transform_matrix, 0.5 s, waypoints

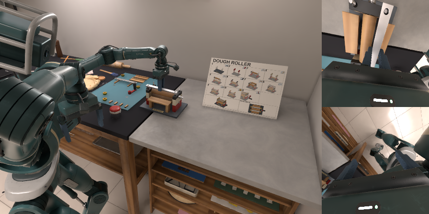R 199 -120 1133, 0 -1 -100, -84 -54 1, 110. L 563 313 1045, 0 1 -100, -66 -75 0, 19. Base. Camera 330 -727 1573, 19 83 -52, 98 -22 0
right matrix: 0.536 -0.844 -0.003 0.199 -0.844 -0.536 -0.005 -0.120 0.003 0.005 -1.000 1.133; gripper: 0.110
left matrix: 0.753 -0.658 -0.005 0.563 -0.658 -0.753 0.007 0.313 -0.008 -0.002 -1.000 1.045; gripper: 0.019
base: 0.000 0.000 0.000

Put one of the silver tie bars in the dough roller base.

left matrix: 0.753 -0.658 -0.005 0.564 -0.658 -0.753 0.006 0.313 -0.008 -0.002 -1.000 1.026; gripper: 0.000
